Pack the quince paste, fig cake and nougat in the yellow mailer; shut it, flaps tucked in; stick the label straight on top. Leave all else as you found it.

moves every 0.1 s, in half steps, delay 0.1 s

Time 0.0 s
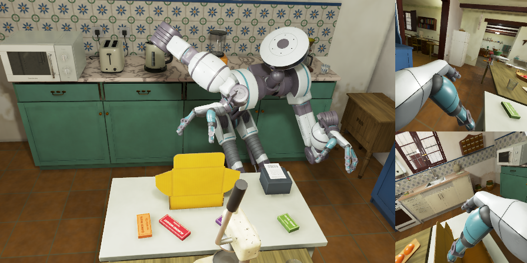C532 R505676528469566431409500541119t521486652i530630654m506630655e467604619 L664719541458567439433522571119t521513652i530370654m506370654e697784652

hold
R500496500 L500496500e490500497
R499486502e499486502 L500484500e471496495
R499472502e499474502 L500470500e461484494
R499460502e496464503 L499458502e461472494
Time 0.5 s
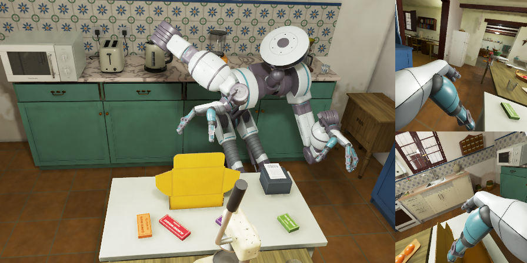C532 R505674528469566431409500541119t521486652i530630654m506630655e467603620 L664716541458567439433522571119t521513652i530370654m506370654e694783652

R499450502e497458505 L499450502e463466489
R500446500498500499500e498456508 L500446500e466462483
R501452498e498460504 L501452498e473462491
R501454498e497460501 L500456500e478462496
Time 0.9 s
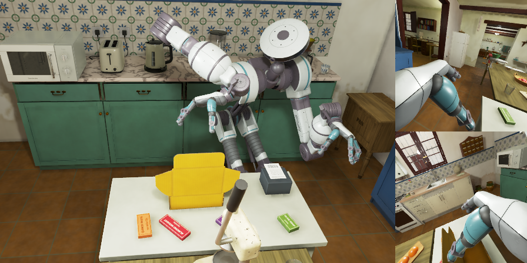C532 R504663529470565431409501541119t521486652i530630654m506630655e467595621 L664705541458567439433523571119t521513652i530370654m506370654e686776649

R500456500e498460499 L500458500e479462498
R500458500e498460499 L500456500498500499500e480462499
R500460500e498462499 L500458500e482462500
R500458500e498462499 L500460500e481462497
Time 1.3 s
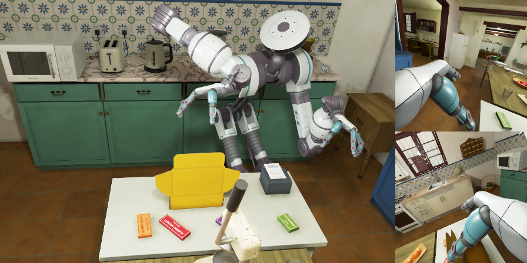C532 R504653528470565431409501541119t521486652i530630654m506630655e466586621 L664695541459567438433523570119t521513652i530370654m506370654e681767648

R500460500e498462499 L500460500e483462498
R500462500e499462497 L500460500e481462497
R500462500e497464496 L500462500e479462498
R500462500e498462495 L500464500e475462501
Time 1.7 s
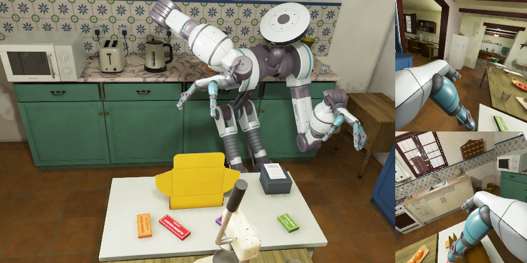C532 R505644529469565431409501541119t521486652i530630654m506630655e466578621 L664686541458567438433523570119t521513652i530370654m506370654e678759648

R501470498e498462490 L500474500e472466511
R501484498502500501500e500472487 L500488500502500501500e471476515
R501498498 L500500500e479492507
Le489500499
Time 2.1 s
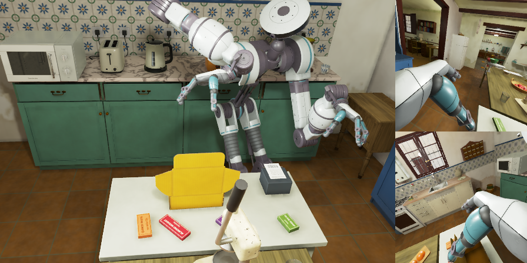C532 R505639528469566431409500541119t521486652i530630654m506630655e466570619 L664682541458567439433522571119t521513652i530370654m506370654e672752649

hold
hold
hold
L498498508e514498507
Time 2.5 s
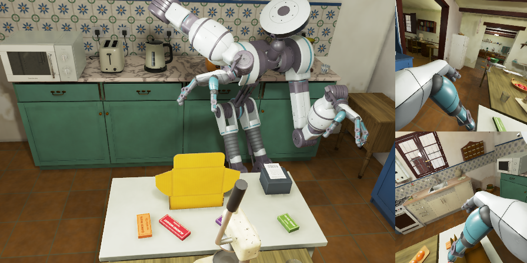C532 R505640528469566431409500541119t521486652i530630654m506630655e466570618 L664682541458567439433522571119t521513652i530370654m506370654e670753650

L497498519e531500515
L497498534e547500527
L495498542e557498534
L495498538e550496529
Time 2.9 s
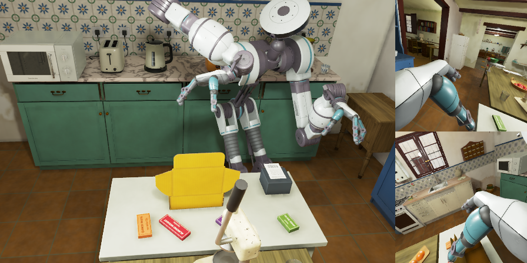C532 R505640528469566431409500541119t521486652i530630654m506630655e466570618 L663682546459567439433523570119t521513652i530370654m506370654e676753653

L497500525e537496520
L499500511e522498511
hold
L500500500
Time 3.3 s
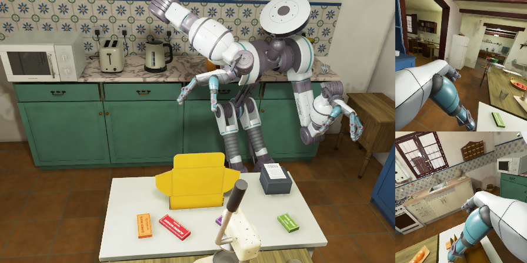C532 R505640528469566431409500541119t521486652i530630654m506630655e466570618 L663682551458567439433523571119t521514652i530370654m506370654e684752658

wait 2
B499499500
L500500500 B499496499
B498493498
B496490498
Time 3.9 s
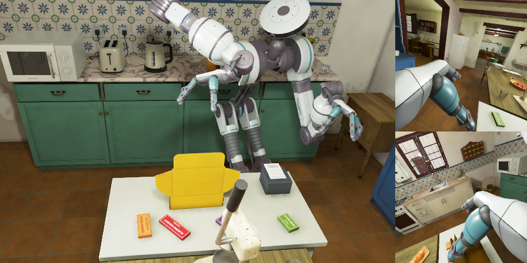C532 R504639528469566431409500541119t521486652i530630654m506630655e465570618 L662682551458567439433522571119t521514652i530370654m506370654e684752658

B495488497
B495485497
B494482496
B492480495
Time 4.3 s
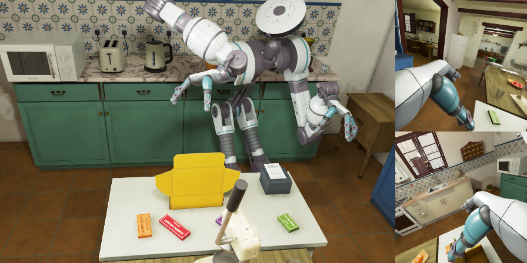C532 R497640528469566431409500542119t521486652i530630654m506630655e459570619 L655682550458567439434522571119t521514652i530370654m506370654e678752656

B491478495
B491475495
B490473494
B489471493
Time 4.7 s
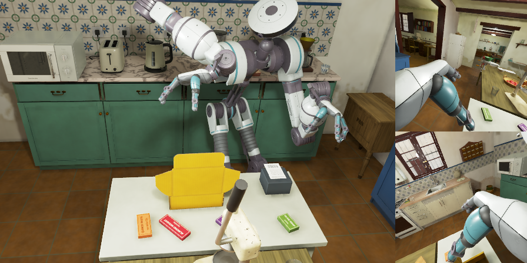C532 R485640529468566432410500543119t521486652i530630654m506630655e448570620 L643682548457567440435522572119t521514652i530370654m506370654e667752654

B489469493
B488467492
B487466492
B487465492
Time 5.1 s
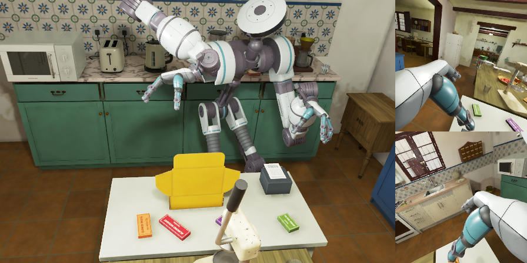C532 R467640529466566433411500545119t521486652i530630654m506630655e432570621 L626682545455567441436522574119t521514652i530370654m506370654e653752651

B487463492
B486462491
B485461491
B485461491
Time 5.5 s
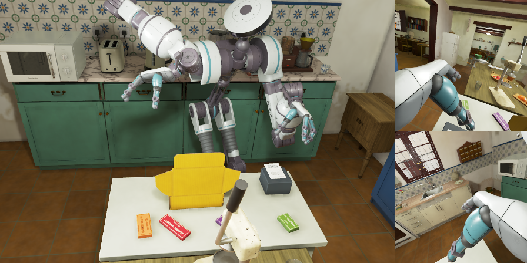C532 R447640531464566433412500547119t521486652i530630654m506630655e414570623 L606682542454567442438522575119t521514652i530370654m506370654e635752647

B485461491
B485460491
B485460491
B485460491
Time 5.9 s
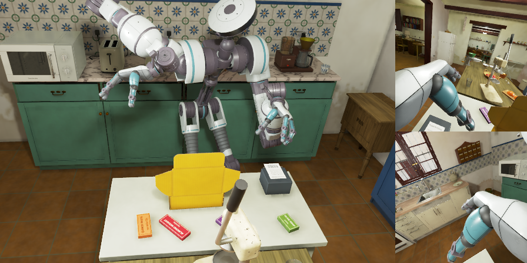C532 R424640533463566434413500549119t521486652i530630654m506630655e394570626 L583682540452567443440522577119t521514652i530370654m506370654e615752644

B486461491
B486461491
B486462491
B486463491
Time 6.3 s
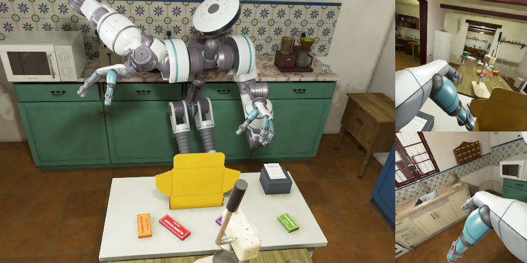C532 R401640535461566435414500552119t521486652i530630654m506630655e374570630 L561682538451567445442523579119t521514652i530370654m506370654e596752641

B486464492
B487465492
B488466492
B488468493
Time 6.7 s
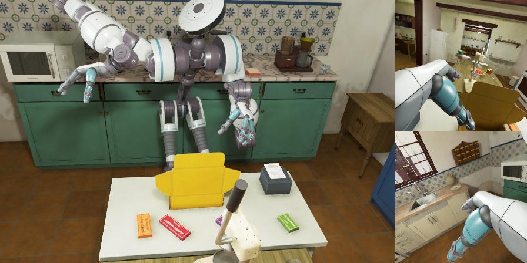C532 R381640538459566436416500554119t521486652i530630654m506630655e356570633 L540682537450567446444523580119t521514652i530370654m506370654e578752639

B489470494
B490472494
B490474494
B491477494
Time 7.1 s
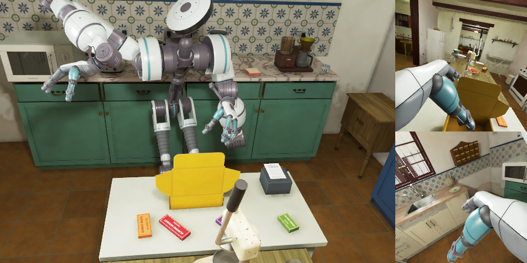C532 R364640541458566437417500556119t521486652i530630654m506630655e341570637 L523682536449567447446523581119t521514652i530370654m506370654e563752638

B492479495
B493481495
B494484496
B495487497
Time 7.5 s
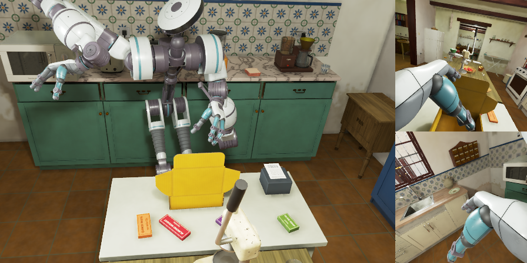C532 R351640544457566438418500557119t521486652i530630654m506630655e330570640 L511682536448567448447523582119t521514652i530370654m506370654e552752637

B496489498
B497491498
B498494499
hold
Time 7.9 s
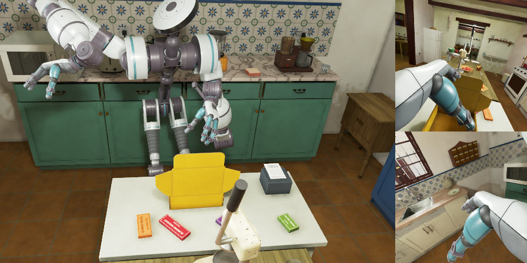C532 R345640545457566438418500558119t521486652i530630654m506630655e324570641 L504682536447567448448523582119t521514652i530370654m506370654e547752637

hold
hold
hold
Li498500500m500512500
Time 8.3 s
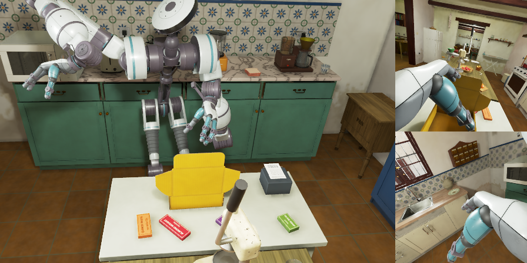C532 R345640545457566438418500558119t521486652i530630654m506630655e324570641 L504682536447567448448522582119t521514652i530370654m506370654e546752637

Li495500500m500542491
Li493500499m501567464
Li494500499m502559446
Lm501531455
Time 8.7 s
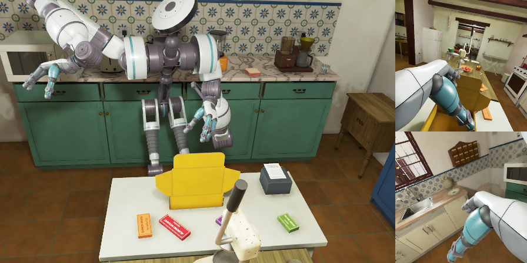C532 R344640545457566438418500558119t521486652i530630654m506630655e324570641 L504682536447567448448522582101t521514652i525371653m507414643e546752637

Lm500507476
Lm501502489
hold
hold
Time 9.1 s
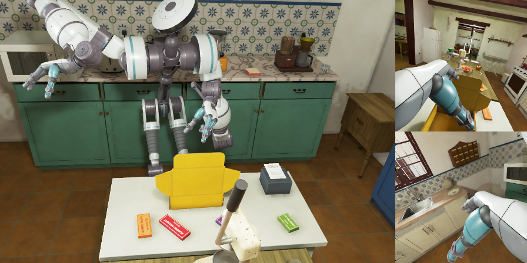C532 R344640545456566438418500558119t521486652i530630654m506630655e324570641 L504682536447567448448522582086t521514652i522371653m508444597e546752637

hold
Ri498500500m500490500
Ri496500500m500463493
Ri493500499m501435468
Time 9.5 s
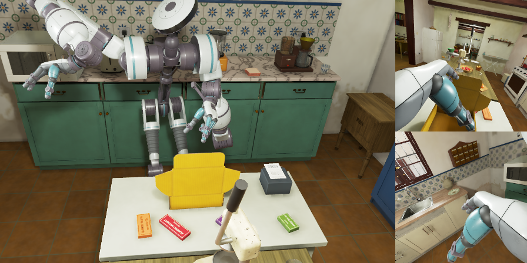C532 R344640545456566438418500558119t521486652i529630654m506624654e324570641 L504682536447567448448522582085t521514652i522371653m508446593e546752637

Ri494500499m502439450
Rm504464449
hold
Rm500498488
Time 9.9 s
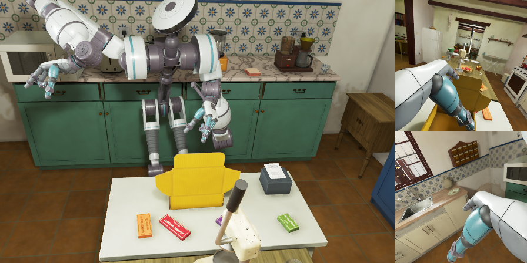C532 R344640545456566438418500558086t521486652i522629653m508555601e324570641 L504682536447567448448522582085t521514652i522371653m508446593e546752637

Rm500500496
hold
R500502500501500498500t500502501i499491502
R505512498501500494500t500505501i499487502e513484502
R510528498502500487500t500508501i500486501e520478501
